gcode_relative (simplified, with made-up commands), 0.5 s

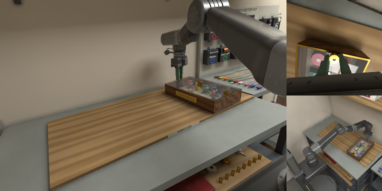R 794 -231 92, 0 0 -100, 40 -91 0, 24. Base. Camera 27 353 381, 85 -37 -38, -44 -90 -9

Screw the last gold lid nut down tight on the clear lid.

G91 G1 X0.0 Y0.0 Z0.0 A-0.1 B0.1 C-56.2 S17.9
